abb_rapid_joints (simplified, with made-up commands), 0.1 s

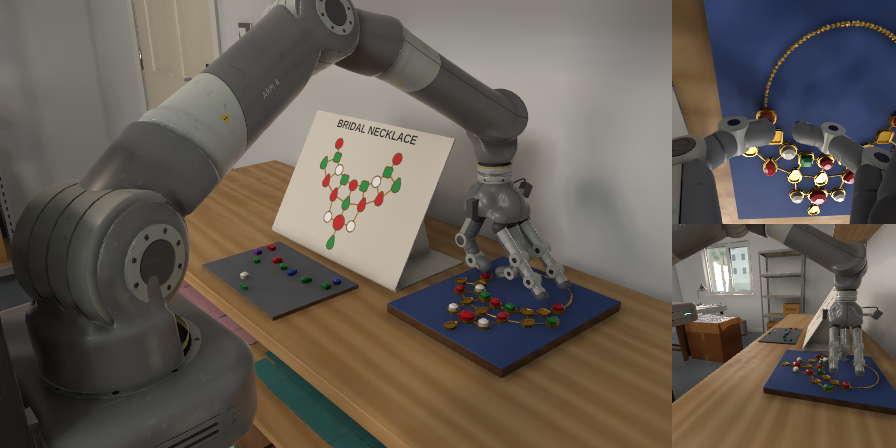R joints -22 59 -29 67 5 70 68, 748 56 839, 0 -6 -100, -8 -100 6, 15, tips 0 -20 158, 30 123 159, 0 18 160, -30 123 159. Torso joints 726. Camera -102 -517 1324, 60 71 -36, 76 -65 -3
MoveAbsJ [-21.6,59.1,-28.7,67.3,4.8,70.3,68.0], v10, fine, tool0;
g_MoveTo 14.6;
Set_thumb [0.0,-20.3,157.7];
Set_index [30.3,123.1,158.5];
Set_middle [0.0,17.7,160.0];
Set_ring [-30.3,122.9,158.7];
Set_torso [725.8];

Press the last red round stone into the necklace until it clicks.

MoveAbsJ [-21.3,59.7,-28.5,67.3,5.0,69.8,67.9], v40, fine, tool0;
g_MoveTo 15.2;
Set_thumb [0.0,-20.5,157.8];
Set_index [30.3,123.3,157.5];
Set_middle [0.0,17.4,159.9];
Set_ring [-30.3,124.5,157.2];
